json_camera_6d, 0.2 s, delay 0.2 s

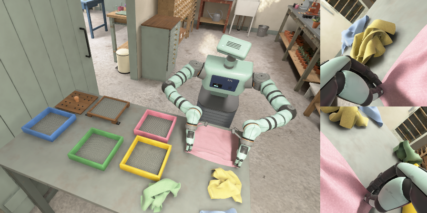R 163 237 1051, -4 77 64, -27 61 -75, 0, tips 13 36 103, 17 47 105, 3 48 104. L 405 300 990, -4 77 63, 40 -57 72, 0, tips 13 -36 102, 18 -47 104, 4 -47 104. Base. Camera 858, 4 -77 -63
{"right": {"position": [0.163, 0.237, 1.051], "rotation": [0.961, 0.203, -0.186, -0.273, 0.606, -0.747], "gripper": 0.000, "thumb": [0.013, 0.036, 0.103], "index": [0.017, 0.047, 0.105], "middle": [0.003, 0.048, 0.104]}, "left": {"position": [0.405, 0.300, 0.990], "rotation": [-0.915, -0.282, 0.290, 0.403, -0.566, 0.719], "gripper": 0.000, "thumb": [0.013, -0.036, 0.102], "index": [0.018, -0.047, 0.104], "middle": [0.004, -0.047, 0.104]}, "base": [0.000, 0.000, 0.000]}

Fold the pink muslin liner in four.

{"right": {"position": [0.163, 0.218, 1.041], "rotation": [0.966, 0.196, -0.169, -0.251, 0.550, -0.796], "gripper": 0.001, "thumb": [0.014, 0.043, 0.100], "index": [0.017, 0.041, 0.102], "middle": [0.003, 0.047, 0.103]}, "left": {"position": [0.406, 0.279, 0.982], "rotation": [-0.920, -0.269, 0.285, 0.388, -0.519, 0.762], "gripper": 0.000, "thumb": [0.014, -0.042, 0.100], "index": [0.018, -0.042, 0.102], "middle": [0.004, -0.045, 0.103]}, "base": [0.000, 0.000, 0.000]}
